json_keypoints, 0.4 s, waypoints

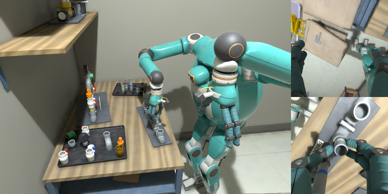R 406 -4 99, 4 5 -100, 87 50 6, 22, tips 0 -20 144, 12 21 146, -12 19 145. L 428 467 378, 0 0 -100, 0 -100 0, 126, tips 0 75 145, 12 -74 147, -12 -74 147. Base. Camera 782 833 745, -31 -82 -49, -93 37 -3
{"right": {"points": [401.5, -10.2, 218.7, 387.5, -14.8, 97.7, 424.3, 6.3, 100.1], "thumb": [0.0, -19.9, 143.9], "index": [11.5, 20.6, 146.2], "middle": [-11.5, 18.7, 145.3]}, "left": {"points": [427.2, 467.5, 497.9, 427.6, 394.1, 378.1, 427.4, 540.2, 377.7], "thumb": [0.0, 75.1, 145.4], "index": [11.5, -74.1, 146.5], "middle": [-11.5, -74.1, 146.5]}, "base": [0.0, 0.0, 0.000]}

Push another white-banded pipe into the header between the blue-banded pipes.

{"right": {"points": [402.5, -32.4, 275.1, 381.8, -41.0, 153.7, 432.0, -12.0, 157.0], "thumb": [0.0, -27.8, 144.8], "index": [11.5, 27.8, 146.8], "middle": [-11.5, 27.8, 146.3]}, "left": {"points": [427.4, 467.5, 497.5, 427.7, 394.1, 377.7, 427.5, 540.2, 377.3]}, "base": [-0.1, 0.0, 0.000]}
